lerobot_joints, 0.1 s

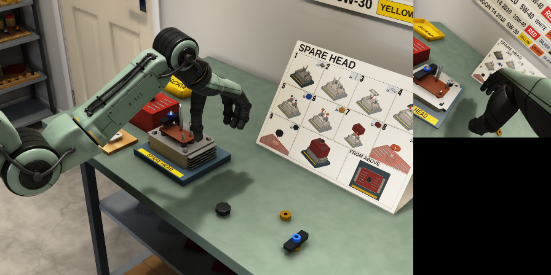R joints 2 26 94 5 -84 -8, 729 20 169, 0 -1 -100, 99 13 0, 78, tips 20 7 149, 27 105 150, 5 105 149, -16 105 146. Torso joints 752. Base. Camera 111 -810 785, 49 69 -53, 81 -58 0
{"j1.pos": 1.6, "j2.pos": 26.5, "j3.pos": 93.8, "j4.pos": 5.4, "j5.pos": -83.6, "j6.pos": -8.2, "grip.pos": 68, "thumb_x.pos": 19.7, "thumb_y.pos": 7.4, "thumb_z.pos": 148.8, "index_x.pos": 27.1, "index_y.pos": 105.1, "index_z.pos": 150.1, "middle_x.pos": 5.0, "middle_y.pos": 104.6, "middle_z.pos": 149.4, "ring_x.pos": -16.2, "ring_y.pos": 105.2, "ring_z.pos": 145.5, "t1.pos": 752.1, "forward.pos": 0.0, "left.pos": 0.0, "turn_left.pos": 0.0}

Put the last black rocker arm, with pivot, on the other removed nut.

{"j1.pos": -3.7, "j2.pos": 27.3, "j3.pos": 95.0, "j4.pos": 2.5, "j5.pos": -85.4, "j6.pos": -3.6, "grip.pos": 68, "thumb_x.pos": 19.7, "thumb_y.pos": 8.2, "thumb_z.pos": 148.8, "index_x.pos": 27.1, "index_y.pos": 104.9, "index_z.pos": 150.1, "middle_x.pos": 5.1, "middle_y.pos": 104.8, "middle_z.pos": 149.4, "ring_x.pos": -16.2, "ring_y.pos": 104.6, "ring_z.pos": 145.5, "t1.pos": 752.1, "forward.pos": 0.0, "left.pos": 0.0, "turn_left.pos": 0.0}
